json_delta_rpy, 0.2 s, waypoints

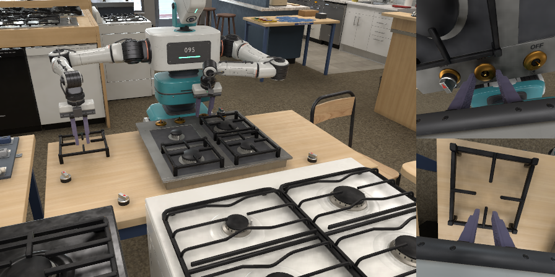R 295 -501 867, 0 0 -100, -2 100 0, 30. L 181 57 874, -34 1 -94, -4 -100 0, 49. Base. Camera 1678 -459 1529, -84 30 -45, 33 94 2

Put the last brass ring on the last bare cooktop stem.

{"right": {"position": {"x": -0.4, "y": 0.3, "z": -19.0}, "rotation": {"roll": 0.0, "pitch": 0.2, "yaw": -0.4}}, "left": {"position": {"x": -0.1, "y": 0.0, "z": -4.6}, "rotation": {"roll": 0.0, "pitch": -0.1, "yaw": 0.0}, "grip": 0.31}, "base": {"forward": -0.1, "left": 0.0, "turn_left": 0.0}}
